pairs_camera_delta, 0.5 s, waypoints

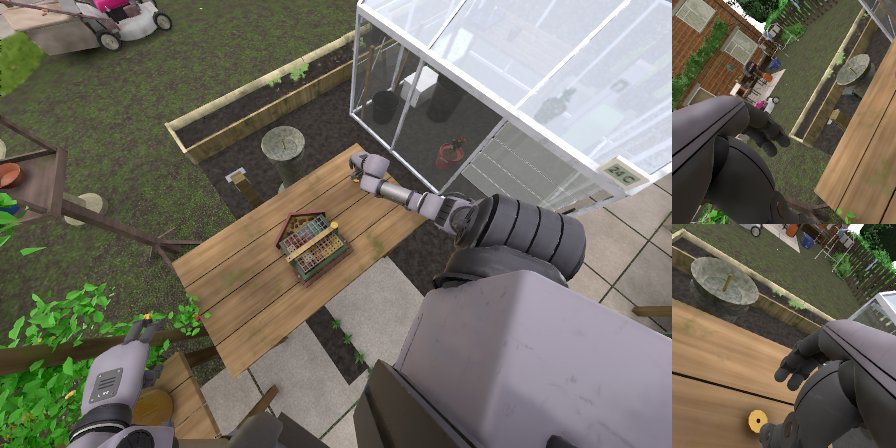R 88 -232 998, -3 31 95, -34 -90 28, 43, tips 15 18 124, 23 76 126, 5 76 126, -11 40 66, -27 38 59. L -377 259 470, -29 17 94, 18 98 -12, 72, tips 15 -4 124, 24 -90 126, 5 -90 125, -11 -40 66, -27 -38 59. Base. Head -60 69. Camera 954, 0 -36 -93

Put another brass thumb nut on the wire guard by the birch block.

R: position x=+9 y=-1 z=+63 rotation rx=-3.2 ry=+0.3 rz=-3.8 thumb thumb_x=+0 thumb_y=+0 thumb_z=+0 index index_x=+0 index_y=+0 index_z=+0 middle middle_x=+0 middle_y=+0 middle_z=+0 ring ring_x=+0 ring_y=+0 ring_z=+0 little little_x=+0 little_y=+0 little_z=-1 | L: position x=+0 y=+0 z=+0 grip=-1 thumb thumb_x=+0 thumb_y=+0 thumb_z=+0 index index_x=+0 index_y=+0 index_z=+0 middle middle_x=+0 middle_y=+0 middle_z=+0 ring ring_x=+0 ring_y=+0 ring_z=+0 little little_x=+0 little_y=+0 little_z=+0
